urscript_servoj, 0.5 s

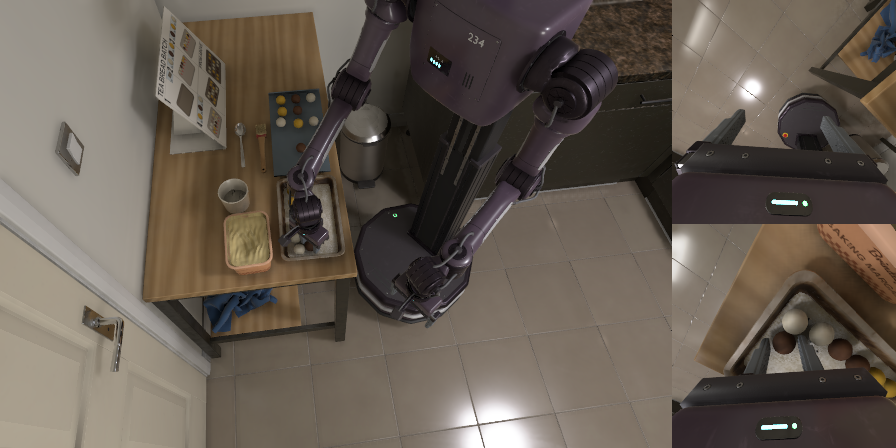R joints 18 7 -25 61 -41 -70 55, 473 -107 825, 0 -1 -100, 12 -99 1, 40. L joints -5 -1 6 97 -18 -92 12, 423 241 911, 0 0 -100, 0 -100 0, 110. Torso joints 931. Base. Camera 824 379 2014, -33 -36 -87, -74 68 1
servoj([0.3143, 0.1140, -0.4382, 1.0623, -0.7229, -1.2272, 0.9597]) # right
rq_move(163) # right
servoj([-0.0886, -0.0159, 0.1125, 1.6889, -0.3128, -1.6011, 0.2021]) # left
rq_move(0) # left
set_torso([0.931])
set_base([0.000, 0.000, 0.0000])

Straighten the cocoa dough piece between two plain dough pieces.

servoj([0.3205, 0.1163, -0.4475, 1.0359, -0.7068, -1.1960, 0.9470]) # right
rq_move(196) # right
set_base([0.000, 0.000, -0.0001])
